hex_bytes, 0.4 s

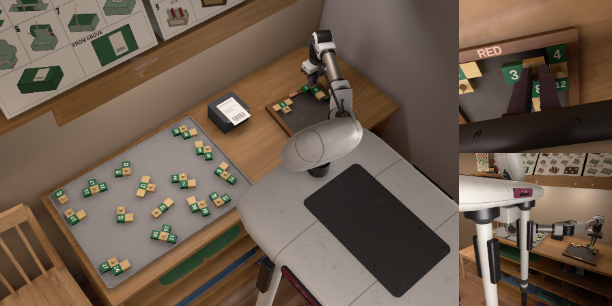R 365 1518 1404, -1 100 -1, 83 1 56, 10. Base. Camera 1593, 2 82 57, 100 -3 0

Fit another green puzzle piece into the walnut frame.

7F581E828800800800FFF800800800
